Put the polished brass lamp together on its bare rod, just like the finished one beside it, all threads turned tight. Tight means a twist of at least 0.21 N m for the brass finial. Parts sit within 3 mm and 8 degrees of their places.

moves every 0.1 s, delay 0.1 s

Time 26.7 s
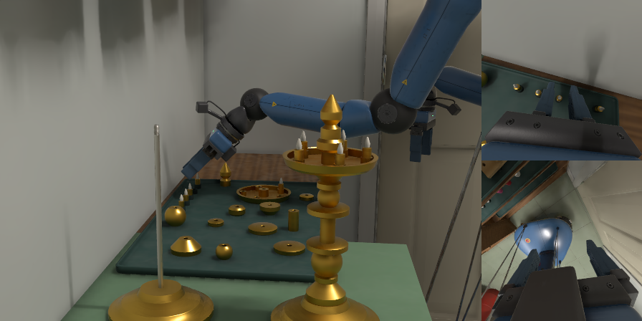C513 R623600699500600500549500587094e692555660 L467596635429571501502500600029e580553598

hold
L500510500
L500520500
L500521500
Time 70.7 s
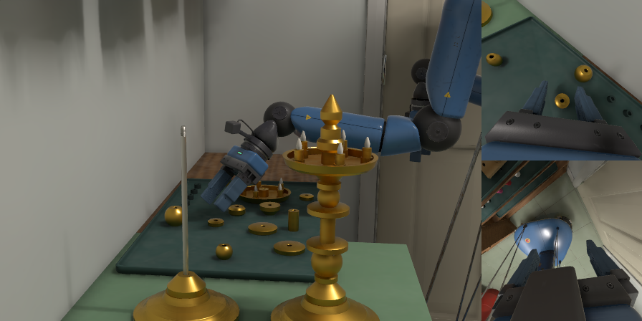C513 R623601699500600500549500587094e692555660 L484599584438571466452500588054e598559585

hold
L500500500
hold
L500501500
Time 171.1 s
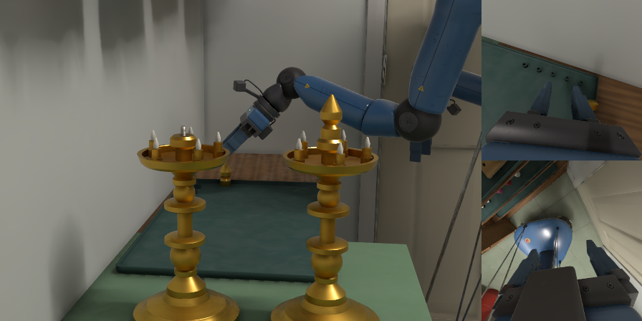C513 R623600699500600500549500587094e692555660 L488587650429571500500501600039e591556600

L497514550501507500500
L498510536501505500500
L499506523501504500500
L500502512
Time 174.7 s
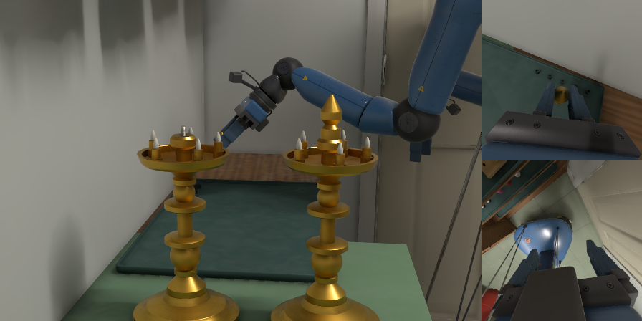C513 R623600699500600500549500587094e692555660 L486577628430571489484500599029e592557594

L497479438499487500500
L497479438499486500500
L497479437499485501500
L498479437500485501500
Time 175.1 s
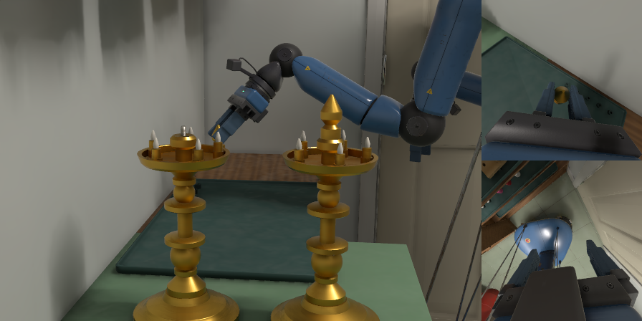C513 R623600699500600500549500587094e692555660 L485568601434571475464500593029e592558589

L498479438500485500500
L497478438499485500500
L497478438499484500500
L498478437500484500500
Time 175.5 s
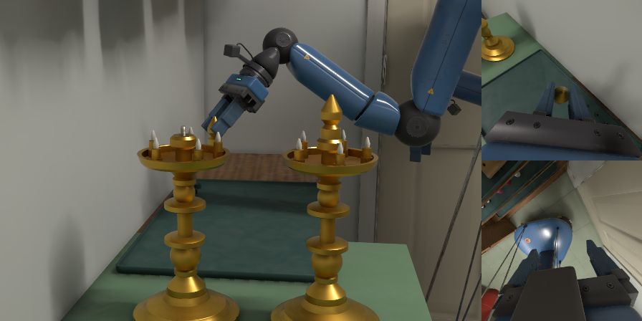C513 R623600699500600500549500587094e692555660 L484560577440571463447500585029e589557587

L498479438500485500500
L498479438499486500500
L498478438499486500500
L498478438499486501500
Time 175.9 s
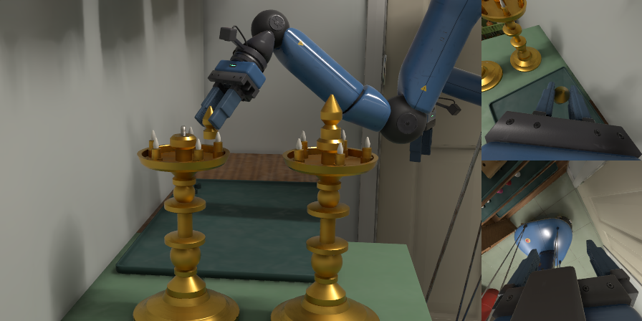C513 R623600699500600500549500587094e692555660 L484550547451571449428500569029e578553580

L498478439500486501500
L498478439500487500500
L498478439499488500500
L498479440499489500500
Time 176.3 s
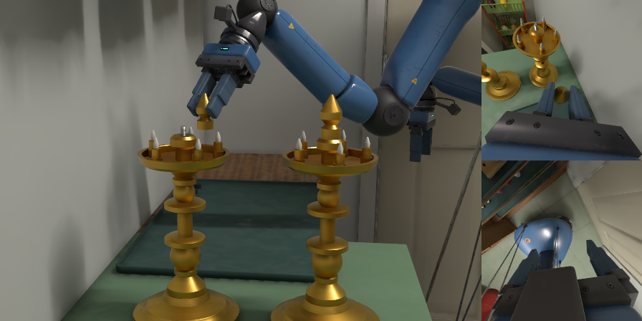C513 R623601699500600500549500587094e692555660 L483541519462571441416500554029e567547570

L498479441500490500500
L498480447500492500500
L498483455499493501500
L499487468499495501500
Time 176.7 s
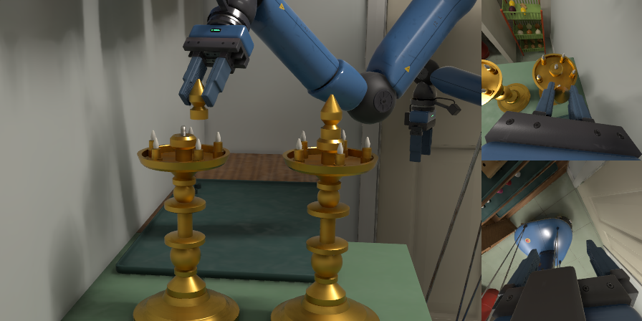C513 R623600699500600500549500587094e692555660 L482534498470571437410500543029e560541561

L500491480
L500495491500499500500
L500498498
hold
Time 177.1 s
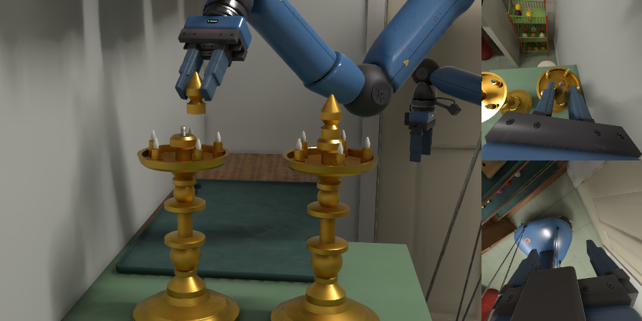C513 R623600699500600500549500587094e692555660 L482531490472571435408500540029e557537556

hold
L496499491
L492499483
L491500480
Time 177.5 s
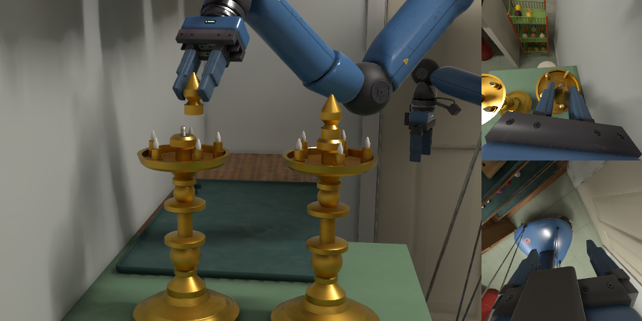C513 R623601699500600500549500587094e692555660 L480531487472571435408500540029e556535554

L493502483
L495503489
L498504495
L500505499
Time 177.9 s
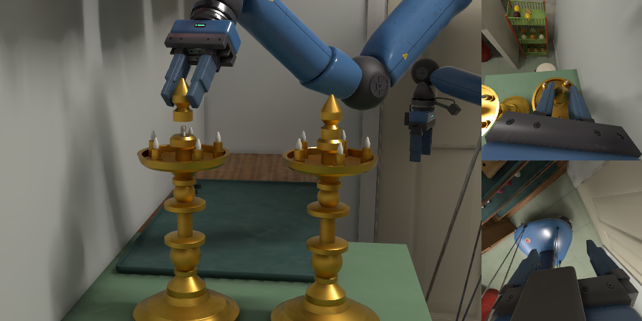C513 R623600699500600500549500587094e692555660 L478533481472571435408500540029e555533551

L501504501499500500500
L501504501
L500504500
L500505500
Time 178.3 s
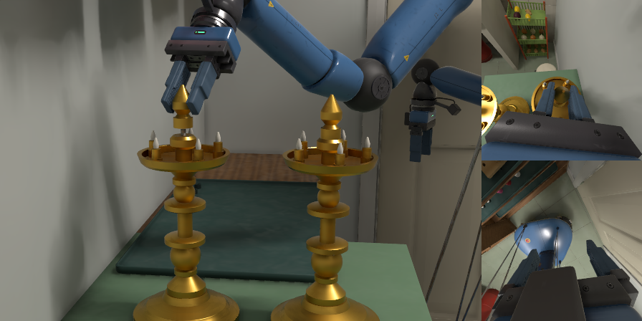C513 R623600699500600500549500587094e692555660 L478535481472570435408500540029e555534552

L500504500500500500515
hold
L500501501
hold
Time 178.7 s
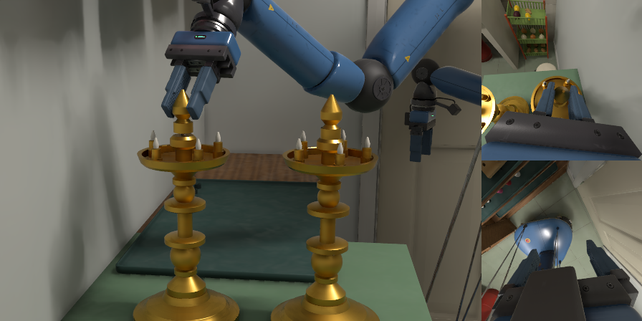C513 R623600699500600500549500587094e692555660 L478536481472571435408500540034e556534552

hold
hold
hold
hold
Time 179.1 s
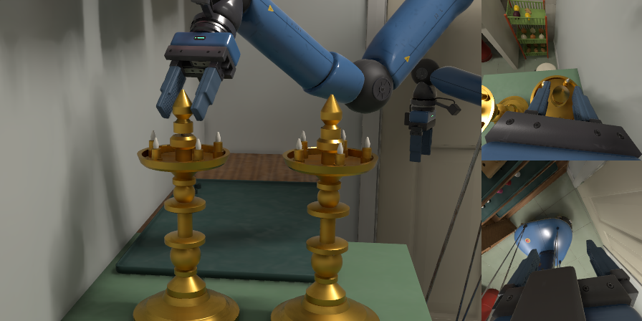C513 R623601699500600500549500587094e692555660 L478536481472570435408500540044e556534552

L500501500505500498500
L500504500511500496500
L501506500517500493500
L501507502522500490500
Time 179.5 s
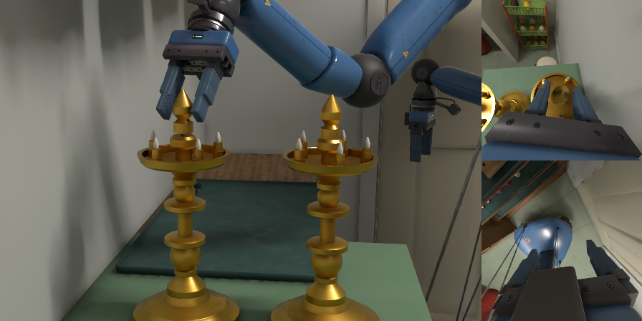C513 R623601699500600500549500587094e692555660 L478538482475578443408500540044e554532550

L502507502525500488500
L502507503527500488500
L502505504526500489500
L502503503523500491500
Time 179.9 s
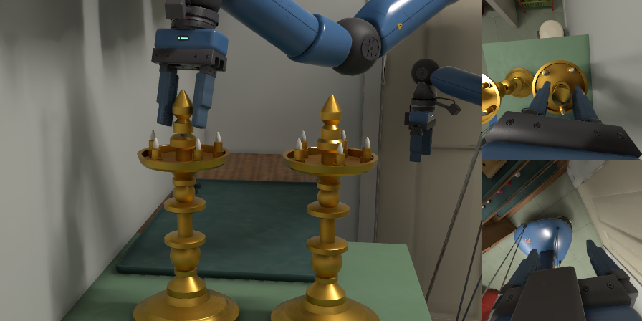C513 R623601699500600500549500587094e692555660 L479541482491597477408500540044e547516539

L502502503517500493500
L502501502511497496495
L500500502505479498500
L500500500501459499500
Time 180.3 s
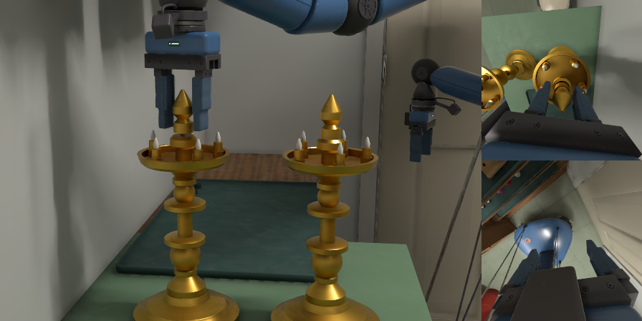C513 R623600699500600500549500587094e692555660 L479542483500600500406500534043e543499531

L500500500500450500500
L500500500500448501500
L500500500500448500500
L501500500500449500500
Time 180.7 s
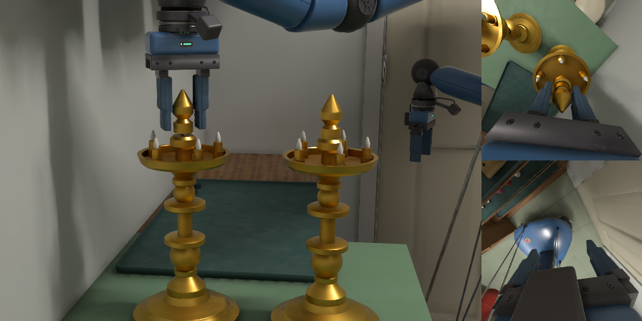C513 R623600699500600500549500587094e692555660 L479542484500600500412500452039e542498530

L500499500500449500500
L500500500500448500500
L500499500500448500500
L501500500500448500500
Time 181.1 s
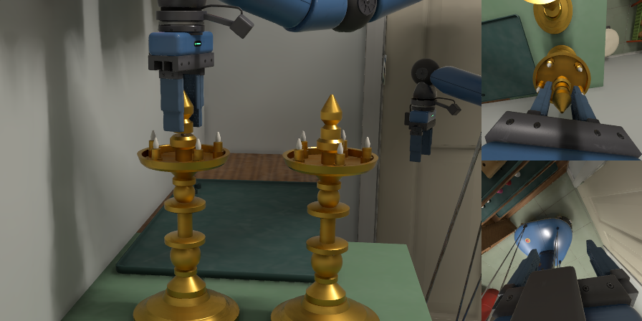C513 R623601699500600500549500587094e692555660 L479542484500600500472500404039e542498530

L500500500500449500500
L500500500500449500500
L500499500500448500500
L500499500500448500500
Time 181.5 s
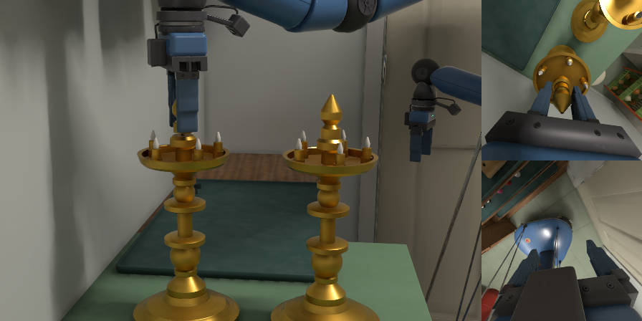C513 R623600699500600500549500587094e692555660 L479542484500600500548500412039e542498530

L500499500500449500500
L500500500500448500500
L501500500500448500500
L501500500500449501500
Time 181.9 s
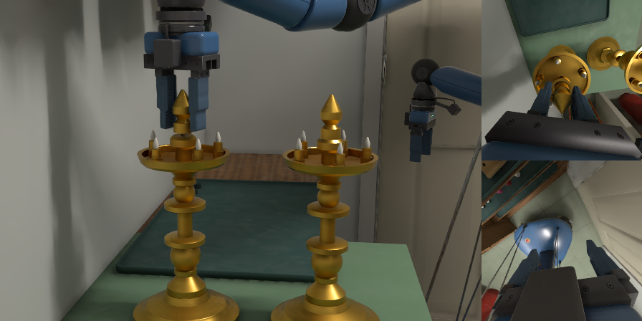C513 R623600699500600500549500587094e692555660 L479542484500600500596500472039e542497530

L500500500500449501500
L500499500500448500500
L500499500500448500500
L500500500500448500500
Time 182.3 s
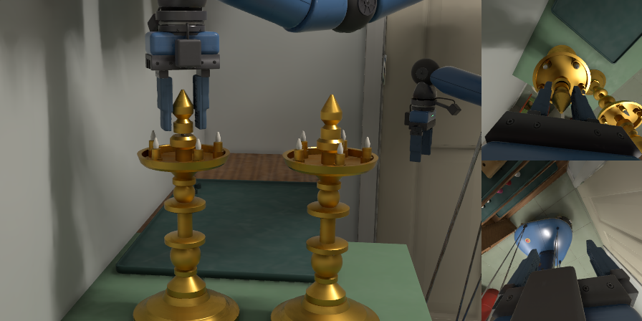C513 R623600699500600500549500587094e692555660 L479542483500600500588500548039e542498530

L500500500500449500500
L500499500500449500500
L500499500500448500500
L500500500500448501461
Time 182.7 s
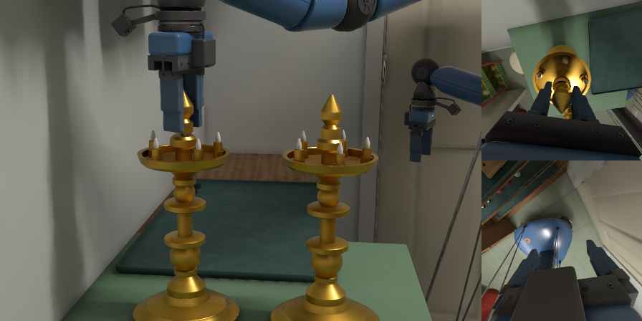C513 R623600699500600500549500587094e692555660 L479542483500600500528500596039e542497530

L500500500500448501500
L501500500500452500500
L500499500500470500500
hold
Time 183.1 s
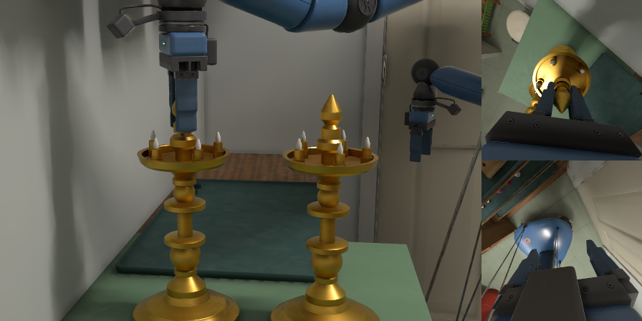C513 R623600699500600500549500587094e692555660 L479542483500600500465500594030e542498530

hold
hold
hold
hold
